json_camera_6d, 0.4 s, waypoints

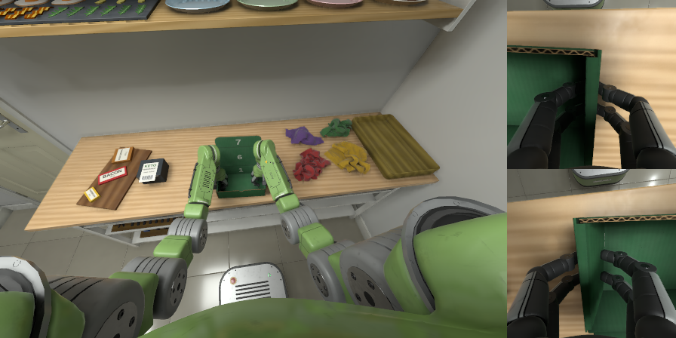R 45 65 884, 0 56 83, -100 5 -3, 21, tips 18 -17 144, 18 19 145, -18 20 145, -18 -17 144. L -179 86 886, 0 56 83, -100 7 -5, 2, tips 18 9 144, 18 -10 143, -18 -10 144, -18 8 144. Base. Camera 1660, 0 -56 -83
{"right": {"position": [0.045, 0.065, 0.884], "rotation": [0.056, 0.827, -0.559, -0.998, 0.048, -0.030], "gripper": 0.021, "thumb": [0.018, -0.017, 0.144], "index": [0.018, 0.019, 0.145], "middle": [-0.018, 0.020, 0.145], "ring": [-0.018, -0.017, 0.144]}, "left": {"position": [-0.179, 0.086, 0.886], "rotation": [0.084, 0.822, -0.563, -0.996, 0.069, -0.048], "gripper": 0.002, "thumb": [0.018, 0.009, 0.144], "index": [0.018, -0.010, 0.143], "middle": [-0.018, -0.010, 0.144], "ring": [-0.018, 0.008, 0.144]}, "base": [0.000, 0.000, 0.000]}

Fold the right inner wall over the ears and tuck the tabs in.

{"right": {"position": [0.049, 0.067, 0.887], "rotation": [0.058, 0.827, -0.560, -0.998, 0.049, -0.031], "gripper": 0.004, "thumb": [0.018, -0.008, 0.141], "index": [0.018, 0.003, 0.139], "middle": [-0.018, 0.003, 0.139], "ring": [-0.018, -0.001, 0.138]}, "left": {"position": [-0.179, 0.086, 0.886], "rotation": [0.083, 0.822, -0.563, -0.997, 0.069, -0.047], "gripper": 0.000, "thumb": [0.018, -0.016, 0.128], "index": [0.018, 0.027, 0.116], "middle": [-0.018, 0.026, 0.118], "ring": [-0.018, -0.028, 0.118]}, "base": [0.000, 0.000, 0.000]}
